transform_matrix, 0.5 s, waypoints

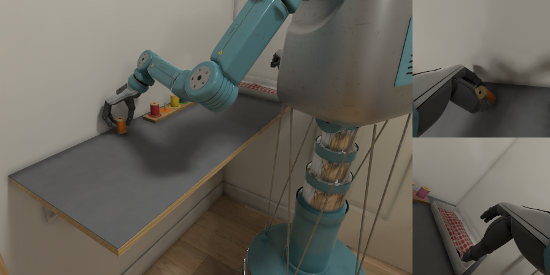R 381 -63 136, 46 -22 -86, 78 -36 51, 90, tips 16 -5 125, 21 99 125, 4 100 125. L 382 566 40, 9 0 -100, -27 -96 -2, 27, tips 15 -26 124, 21 -68 125, 4 -67 126. Base. Camera -520 757 461, 77 -43 -47, -48 -88 3
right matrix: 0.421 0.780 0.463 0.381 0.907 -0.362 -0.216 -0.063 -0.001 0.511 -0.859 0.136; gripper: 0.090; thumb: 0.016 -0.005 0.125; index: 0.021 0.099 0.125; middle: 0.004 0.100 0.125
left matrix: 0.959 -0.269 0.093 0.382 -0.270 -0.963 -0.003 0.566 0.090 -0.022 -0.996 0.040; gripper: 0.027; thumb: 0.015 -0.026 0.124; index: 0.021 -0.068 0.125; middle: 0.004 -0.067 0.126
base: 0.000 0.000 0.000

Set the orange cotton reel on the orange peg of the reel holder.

right gripper: 0.091; thumb: 0.015 -0.006 0.125; index: 0.021 0.100 0.126
left matrix: 0.957 -0.273 0.094 0.385 -0.274 -0.962 -0.004 0.554 0.091 -0.022 -0.996 0.104; gripper: 0.012; thumb: 0.015 -0.033 0.123; index: 0.021 -0.064 0.125; middle: 0.004 -0.064 0.125
